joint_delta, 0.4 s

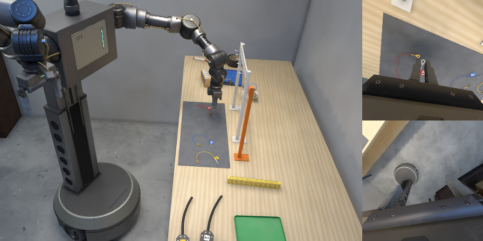R joints -2 138 14 113 -75 47 127, 363 -470 524, 0 0 -100, 0 -100 0, 110. L joints 83 35 -114 63 -62 7 -26, 599 401 79, 1 0 -100, 56 -83 0, 11. Torso joints 852. Base. Camera 1167 -1037 1157, -37 70 -61, 87 50 3

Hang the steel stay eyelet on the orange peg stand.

R501498499502500498501500 L656589515813403415676497 T501 B500500500
